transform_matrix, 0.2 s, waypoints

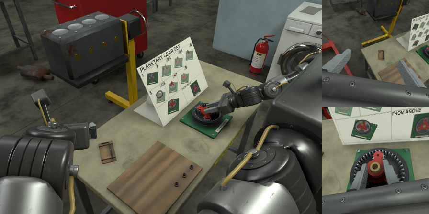R 494 -274 73, 75 26 -61, 33 -94 0, 36. L 490 382 403, 72 -40 -56, -53 -84 -8, 110. Base. Camera 45 527 821, 53 -56 -64, -72 -69 1
right matrix: 0.572 0.329 0.751 0.494 0.197 -0.944 0.264 -0.274 0.796 -0.003 -0.605 0.073; gripper: 0.036
left matrix: 0.441 -0.531 0.723 0.490 -0.359 -0.843 -0.400 0.382 0.822 -0.084 -0.563 0.403; gripper: 0.110
base: 0.000 0.000 0.000

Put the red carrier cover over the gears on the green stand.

right matrix: 0.574 0.338 0.746 0.493 0.204 -0.941 0.270 -0.274 0.793 -0.003 -0.609 0.071; gripper: 0.048
left matrix: 0.442 -0.531 0.723 0.491 -0.359 -0.843 -0.399 0.383 0.822 -0.083 -0.563 0.403
